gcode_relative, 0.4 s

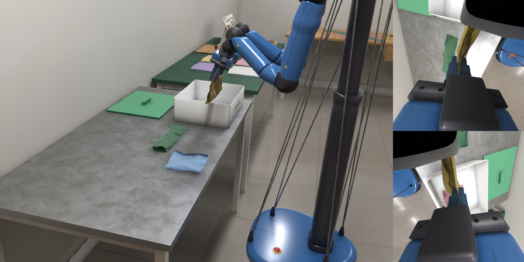R 480 -60 1087, 39 8 -92, 92 -4 39, 3. L 481 54 1086, 39 -8 -92, -92 -4 -39, 10. Base. Camera -4 1919 1612, 26 -89 -38, -95 -30 4

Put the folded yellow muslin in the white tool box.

T1 G91 G1 X-0.3 Y-0.1 Z0.1 A0.0 B0.0 C0.0 S0.0
T2 G91 G1 X0.0 Y0.0 Z0.0 A0.0 B0.0 C0.0 S5.4
M100 (base) 51.8 -107.5 -0.2
